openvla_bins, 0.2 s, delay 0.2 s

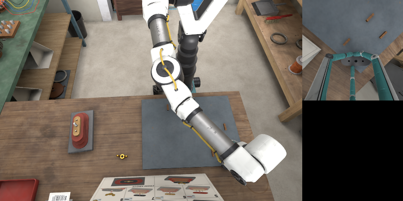R 310 231 767, 3 32 95, 95 -30 7, 29, tips 0 -5 200, 5 4 200, -45 26 199. Base. Camera 822, -3 -49 -87

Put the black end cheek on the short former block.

128 128 128 128 128 128 16 128 128 128 128 128 128 129 127 128 128 128 128
